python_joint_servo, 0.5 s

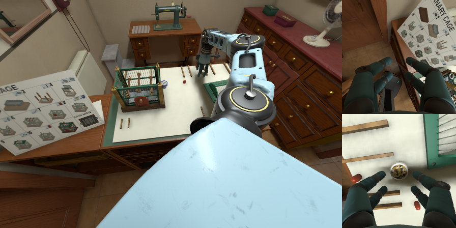R joints 84 80 -103 45 -77 75 14, 368 -700 58, 0 0 -100, -63 77 0, 54, tips 19 -35 131, 19 35 131, -19 34 131, -19 -34 131. L joints 85 49 -48 100 76 -113 160, 521 258 351, 37 0 -93, 44 -88 18, 27, tips 19 21 131, 19 -22 131, -19 -21 131, -19 21 131. Torso joints 736. Base. Head -50 57. Camera 98 -55 562, 34 -41 -84, -77 -64 0
right.servo_j([1.464, 1.396, -1.806, 0.787, -1.339, 1.314, 0.250])
right.gripper.move(0.054)
right.move_thumb(0.019, -0.035, 0.131)
right.move_index(0.019, 0.035, 0.131)
right.move_middle(-0.019, 0.034, 0.131)
right.move_ring(-0.019, -0.034, 0.131)
left.servo_j([1.486, 0.848, -0.834, 1.745, 1.319, -1.979, 2.801])
left.gripper.move(0.027)
left.move_thumb(0.019, 0.021, 0.131)
left.move_index(0.019, -0.022, 0.131)
left.move_middle(-0.019, -0.021, 0.131)
left.move_ring(-0.019, 0.021, 0.131)
torso.move(0.736)
base.move(0.000, 0.000, 0.000)
head.move(-0.876, 1.000)

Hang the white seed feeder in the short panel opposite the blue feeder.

right.servo_j([1.429, 1.385, -1.812, 0.775, -1.311, 1.282, 0.242])
right.gripper.move(0.051)
right.move_thumb(0.019, -0.032, 0.131)
right.move_index(0.019, 0.032, 0.131)
right.move_middle(-0.019, 0.031, 0.131)
right.move_ring(-0.019, -0.031, 0.131)
base.move(0.000, 0.000, 0.001)
head.move(-0.875, 1.000)
